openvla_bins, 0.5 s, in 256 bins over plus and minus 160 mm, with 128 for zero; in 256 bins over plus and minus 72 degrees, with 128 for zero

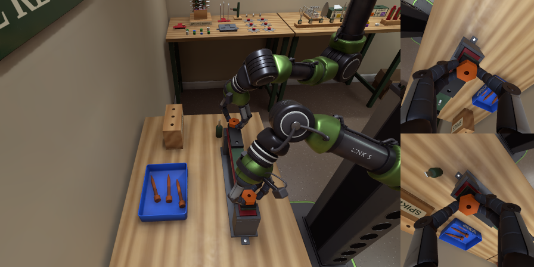R 118 -43 772, 4 72 69, 74 44 -50, 26, tips 0 -21 144, 12 21 145, -12 23 146. L 124 160 562, 5 72 69, -87 37 -32, 28, tips 0 22 144, 12 -23 146, -12 -22 146. Base. Camera 684, -3 -72 -69

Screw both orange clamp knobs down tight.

128 128 128 129 155 154 21 128 128 128 128 128 128 128 128 128 127 128 128 130 153 154 20 128 128 128 128 127 129 128 128 128 128 128 128
